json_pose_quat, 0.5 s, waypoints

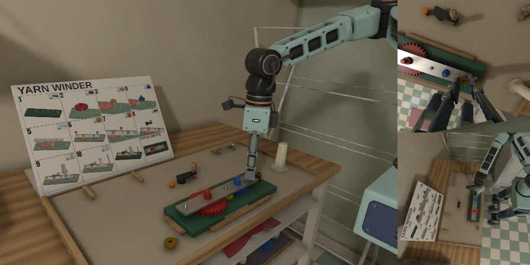R 400 31 76, 0 -1 -100, 57 -82 1, 24. Base. Camera -2 589 416, 70 -63 -34, -66 -75 4
{"arm": {"position": [0.400, 0.031, 0.076], "rotation": [0.003, 0.954, 0.301, -0.002], "gripper": 0.024}, "base": [0.000, 0.000, 0.000]}

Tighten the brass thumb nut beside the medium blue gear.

{"arm": {"position": [0.401, 0.032, 0.077], "rotation": [0.005, 0.959, -0.284, 0.000], "gripper": 0.019}}
